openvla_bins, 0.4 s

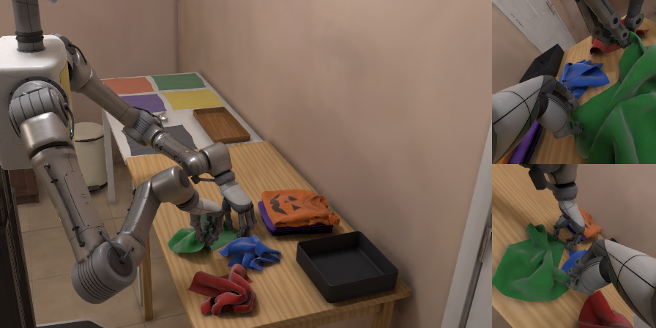R -113 203 1589, -3 90 44, 83 -22 51, 0, tips 17 41 135, 25 53 135, 6 53 136, -11 51 132. L -31 202 1738, -2 90 43, -72 -32 62, 29, tips 15 -29 134, 24 -74 135, 6 -75 135, -11 -72 131. Base. Camera 1747, 4 -90 -44

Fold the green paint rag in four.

128 128 128 128 128 128 0 128 128 128 128 128 128 128 128 128 128 128 128 130 129 126 129 128 128 16 129 115 124 128 136 126 128 133 127 128 130 128 128 128 128
